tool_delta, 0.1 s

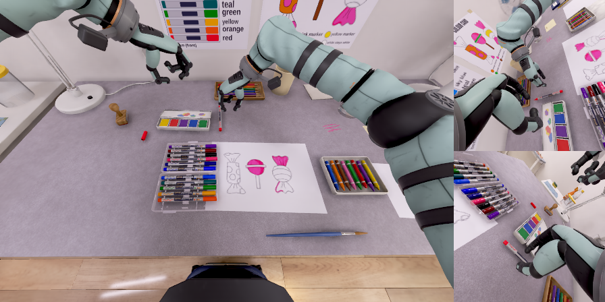R 8 324 377, 0 100 1, -100 0 -4, 11, tips 12 23 104, 13 56 106, 5 37 62. L -123 206 333, 0 100 0, -86 0 -50, 11, tips 14 -23 90, 14 -56 92, 6 -37 62. Base. Head 0 33. Camera 389, 0 83 55, 100 0 0

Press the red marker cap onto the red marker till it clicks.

R498503503500500500499t500501501i501500500m500500500 L496502503500500500501t500500500i500500500m500500500 B518522499
